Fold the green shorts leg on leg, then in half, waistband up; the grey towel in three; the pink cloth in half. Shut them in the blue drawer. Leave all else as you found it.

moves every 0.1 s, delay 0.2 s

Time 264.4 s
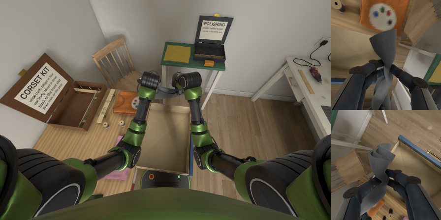C560 R517658375502597523553519417002t500486644i512506646m488505647e543651276 L481658377501597522498478597005t500515645i512492646m488494646e454650276 E500560

B501499478
B500500486
hold
Lt500475487
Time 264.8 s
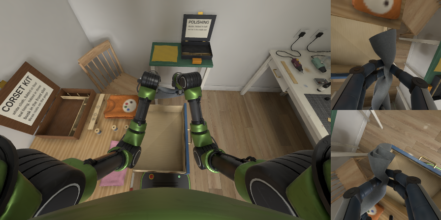C560 R517658375502597523553519417002t500486644i512506646m488505647e544651275 L481658377501597522498478597005t500515645i512492646m488494646e454650277 E500560

hold
hold
hold
hold
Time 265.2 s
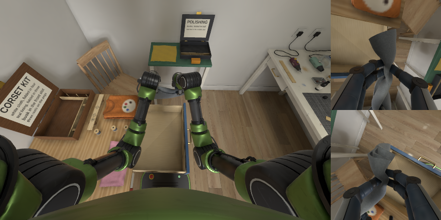C560 R517658375502597523553519417002t500486644i512506646m488505647e545651275 L482658377502597522498478597005t500514645i512492646m488494646e455650277 E500560

hold
hold
R498503497 L498503498
R496508495500500500500 L496507498
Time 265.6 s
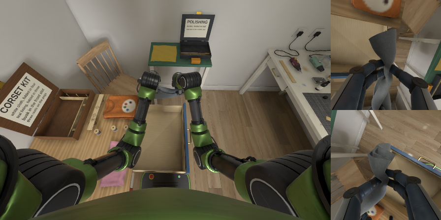C560 R517658375502597523553519417002t500486644i512506646m488505647e544651275 L481658377502597522498478597005t500514645i512492646m488494646e455650277 E500560

R493514493500499500500 L493514497500499500500
R492518492500498500500 L491518497
R491521491 L491522496500498500500
R491523491500498500500 L491523496
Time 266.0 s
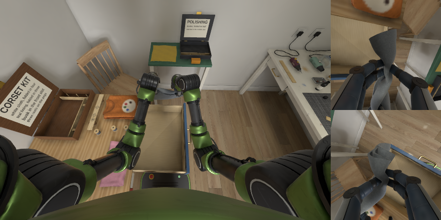C560 R516661374502597523553519417002t500486644i512506646m488505647e545651273 L480660377501597522498478597005t500514645i512492646m488494646e454650275 E500560

R492524492 L492524497
R493525493 L493524497501499500500
R495526494 L494525498
R496525495500499500500 L496525498m500520490
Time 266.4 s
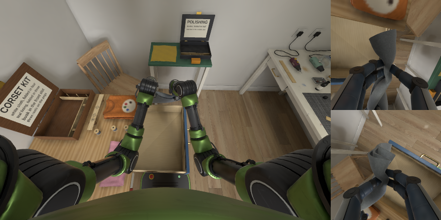C560 R513669371501597523555518419002t500486644i512506646m488505647e545653269 L477669376501598522496478597005t500514645i512492646m488494646e452652272 E500560

R498526497 L497526498
R499526498 L498527499
R500526499 L499526500
R500526499 L499526500
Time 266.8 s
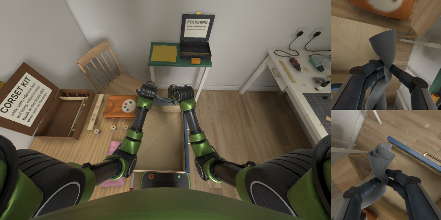C560 R512678370501597523556518419002t500486644i512506646m488505647e546654265 L476678376501597523495477597005t500514645i512492646m488493646e450653268 E500560

R500526499 L499526499
R500526499 L499526499
R500526499 L499526500
R500526499 L500526500
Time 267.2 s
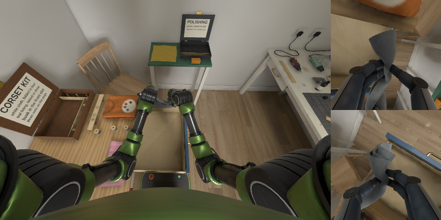C560 R511688370501597523556518419002t500486644i512506646m488505647e547654263 L476688376501597523495478597005t500514645i512492646m488493646e450654266 E500560

R500526500 L500526501
R500526501 L500526501
R501526502 L500526502
R501525503 L500525502
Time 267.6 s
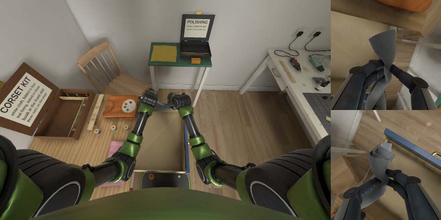C560 R511697370501597523556518419002t500486644i512506646m488505647e547655262 L476697377501597523495478597005t500514645i512492646m488493646e449654265 E500560

R501521503 L500521502
R500516503 L500516502
R500509501 L499509501
R500504500
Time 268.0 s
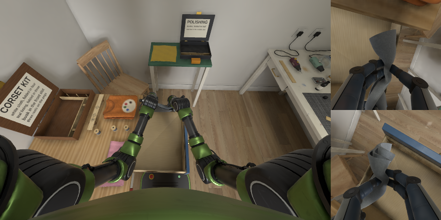C560 R511705371501597522556518419002t500486644i512506646m488505647e547655262 L476705377501597523495478597005t500514645i512492646m488493646e449654265 E500560

hold
hold
hold
hold
R501500500 L500500500
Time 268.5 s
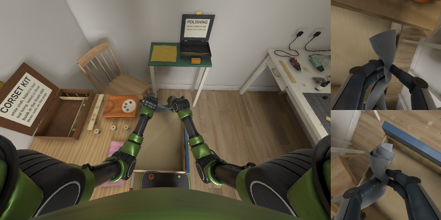C560 R511707372501597523556518419002t500486644i512506646m488505647e547655262 L476707378501597523495477597005t500514645i512492646m488493646e449654266 E500560

R501502501 L500502501500500501500
R501504502 L500504502
R501505502 L500505502
R501506502 L500506502
R501506502 L500506502
R500506502500501501500 L500506501
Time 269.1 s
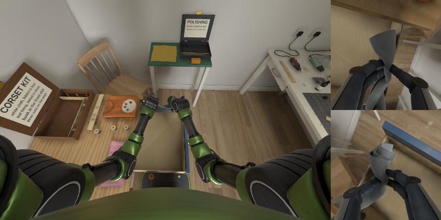C560 R512708373501597523556518419002t500486644i512506646m488505647e547654263 L476708379500597523495477597005t500514645i512492646m488493646e450654266 E500560

R500506502 L500506501
R501506502 L500505501
R501506501 L500506501
R501506501 L500506500
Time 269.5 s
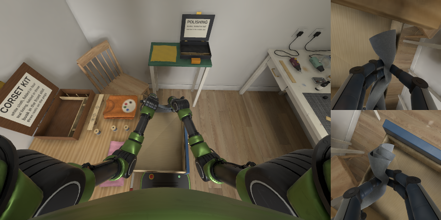C560 R512710374500597523556519419002t500486644i512506646m488505647e547654264 L476710379500597523495478597005t500514645i512492646m488493646e450653267 E500560

R501506501 L500506500500500500500
R501506501 L500506500
R501506501 L500506500
R500506501 L500506500
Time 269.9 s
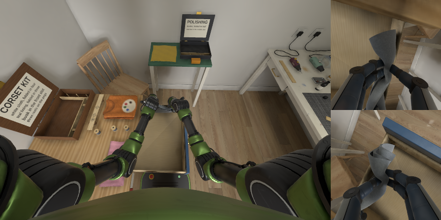C560 R512713374500597523555519419002t500486644i512506646m488505647e546654265 L476713380500597522495478597005t500514645i512492646m488493646e450653268 E500560

R500506500 L500506500
R500506500 L500507500
R500506499 L500507499
R501507499 L500506499
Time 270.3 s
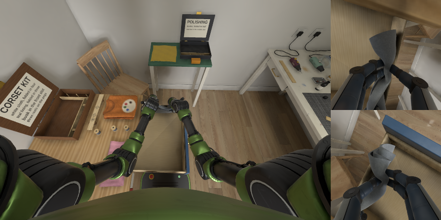C560 R512715375500597523556519419002t500486644i512506646m488505647e546654266 L476715380500597522495478597005t500514645i512492646m488493646e450653269 E500560

R501507498 L500506498
R501506499 L500506498
R500506498 L500506498
R500506498 L500506498
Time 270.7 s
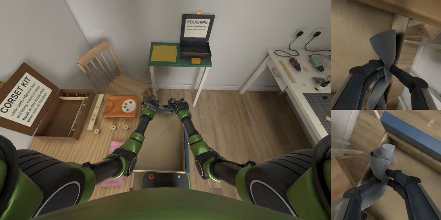C560 R512718375500597523555519419002t500486644i512506646m488505647e546654266 L476718380501597522495478597005t500514645i512492646m488493646e451653269 E500560

R500506497 L500506497
R501506497 L500506496501500500500
R501506497 L499506496
R500506497501500500500 L499506496
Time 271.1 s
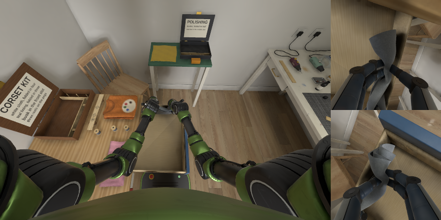C560 R512720375500597523555519419002t500486644i512506646m488505647e546654266 L476720380500597522495478597005t500514645i512492646m488493646e451653269 E500560

R500506496 L499505496
R500506496 L500506496501500500500
R500505496 L500506495
R500505496 L500506495
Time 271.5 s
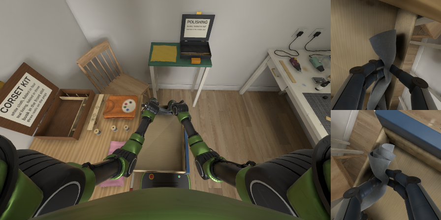C560 R512723374500597523556519419002t500486644i512506646m488505647e546654266 L476722379500597523495477597005t500515645i512492646m488493646e450653268 E500560

R500505496501500500500 L499505495
R500505496 L500505495
R500505496 L500505495
R500506496 L500505495
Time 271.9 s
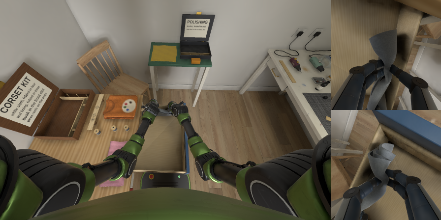C560 R512725373500597523556519419002t500486644i512506646m488505647e546654265 L476725377501597524495476597005t500515645i512492646m488493646e450653267 E500560

R500506495 L499505495501500500500
R500505495 L499505495
R500504495 L500505494
R500504495 L500504494
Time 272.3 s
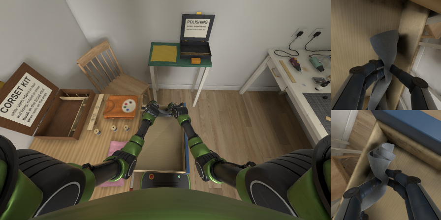C560 R512726372500597524556520419002t500486644i512506646m488505647e546654264 L476726376501597524495476597005t500515645i512492646m488493646e450654266 E500560

R500505494 L500504494
R500505494501500500500 L500504494
R500504494 L500505494
R500504495 L500505494
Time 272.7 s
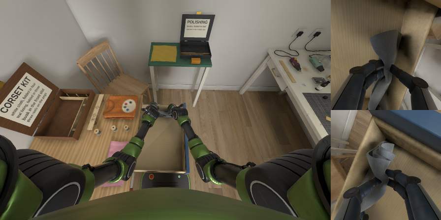C560 R512729370500597524556520419002t500486644i512506646m488505647e547654263 L476728374501597524494476597005t500515645i512492646m488493646e450654265 E500560

R500503495 L499504494
R500504494 L499504493
R500504494 L499504493501501500500
R501504494 L500504493
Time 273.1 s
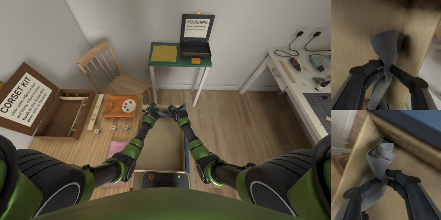C560 R512730369500597525556520420002t500486644i512506646m488505647e547655262 L476730373501597524494476597005t500515645i512492646m488493646e449654264 E500560

R501504494 L500504494
R500504494 L500503494
R500504494 L500504494
R500504494 L500504493
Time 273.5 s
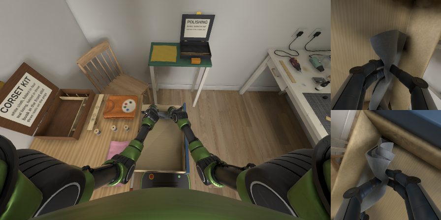C560 R512732367500597525556520420002t500486644i512506646m488505647e547655261 L476732371501597525495475597005t500515645i512492646m488493646e449655262 E500560

R500504493 L499504493
R500503493 L499504493
R500503494501500500500 L500503493
R500504494 L500503494
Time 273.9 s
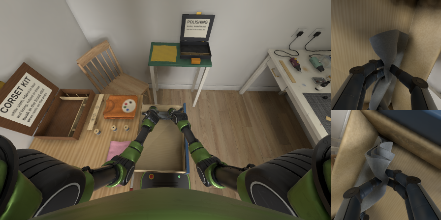C560 R512733365500597525556520420002t500486644i512506646m488505647e548655259 L476733368501597525495475597005t500515645i512492646m488493646e448655261 E500560

R500504494 L500503494501500501500
R500504494 L499504494
R500504494 L500504493
R500504493 L499504493
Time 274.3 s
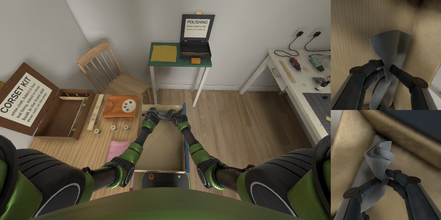C560 R512735363500597526556521420002t500486644i512506646m488505647e548655258 L476735367501597525495475597005t500515645i512492646m488493646e448655259 E500560

R500504493 L500504493
R500504494 L500504493
R500503494 L500504493
R500504494501501500500 L500504494
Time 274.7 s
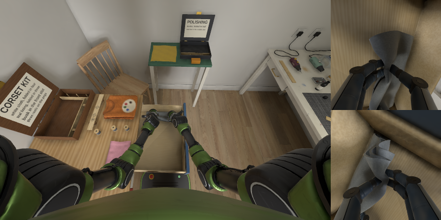C560 R512736361500597525556521420002t500486644i512506646m488505647e548656257 L475736365500597526495474597005t500515645i512492646m488493646e448655258 E500560

R500504494 L500504494
R500504494 L499503493501500500500
R500503494 L499503493
R500503494 L499503493
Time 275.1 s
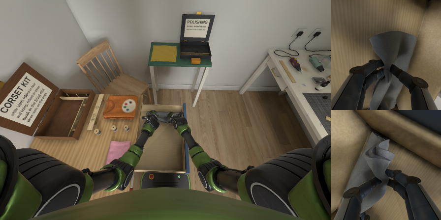C560 R512738360500597526556521420002t500486644i512506646m488505647e549656256 L476738363500597526495474597005t500515645i512492646m488494646e447656257 E500560

R500503494 L500504493
R500504494 L500504493
R500504493 L500504493
R500504493 L499504494
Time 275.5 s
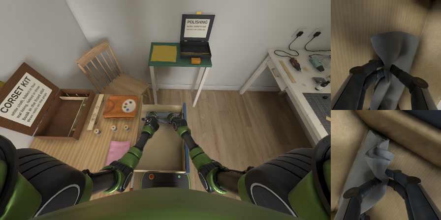C560 R512739358500596526555522420002t500486644i512506646m488505647e549656254 L475739361500596526495474596005t500515645i512492646m488494646e447656255 E500560

R500503494 L499503494
R500503494501500500500 L499503493
R500503494 L500503493501500500500
R500504493 L500504493
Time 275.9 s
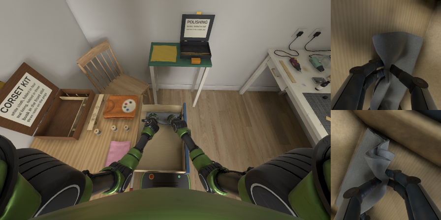C560 R511741356500597526555522420002t500486644i512506646m488505647e549656253 L475741359500596526495474596005t500515645i512492646m488494646e446656254 E500560

R500503493 L500504493
R500503493 L500503493
R500503494 L500503493
R500503494 L500503493
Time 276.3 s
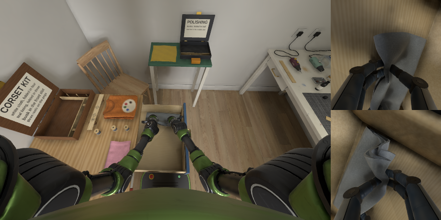C560 R511742354500596527556522420002t500486644i512506646m488505647e550656252 L475742357500596527495473596005t500515645i512492646m488493646e446656253 E500560

R500503494 L500503493
R500503494 L500503493
R500503494 L499502494
hold
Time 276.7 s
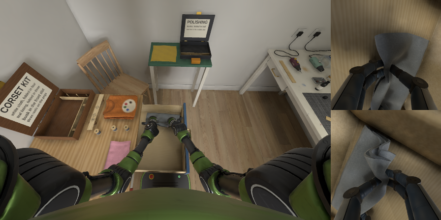C560 R511743352500596527556522420002t500486644i512506646m488505647e550656251 L475743354500596527495473596005t500515645i512492646m488493646e445656251 E500560

hold
L500500499
hold
hold
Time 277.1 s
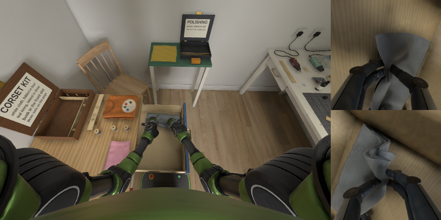C560 R511744351500596527556522420002t500486644i512506646m488505647e550656250 L475744353500596527495473596005t500515645i512492646m488494646e445656250 E500560

Ri500483491
R500499498t500515493i500492495m500490494 L500499498t500484492i500510494m500510494
R500499497499500500500t500496499i500511500m500511499 L500499497499500500500t500503498i500491499m500490499
R500499496t500482501i500524501m500522500 L500500496t500518500i500479500m500476500
R500500496498500500500t500478501i500527500m500528500 L499500496498500500500t500522501i500476500m500473500
R500500495498500500500t500480501i500522500m500524500 L500500495498500500500t500521501i500478500m500478500
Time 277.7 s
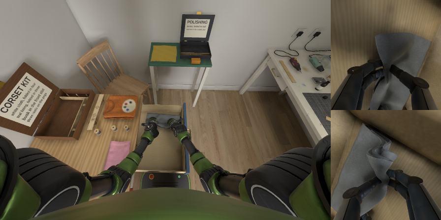C560 R511744351500596526556522420009t500485644i512511646m488509646e550656250 L475744353500596526495474596011t500516644i512487646m488489646e445656250 E500560

R500499496498500500500t500491501i500511500m500513500 L500499496498500500500t500509500i500489500m500490500
R500499496498500500500t500498500i500503500m500504500 L500499496498500500500t500502500i500497500
R500499495498500500500 L500499496498500500500t500498500
R500500495497500500500t500501500 L500500496498500500500m500501500
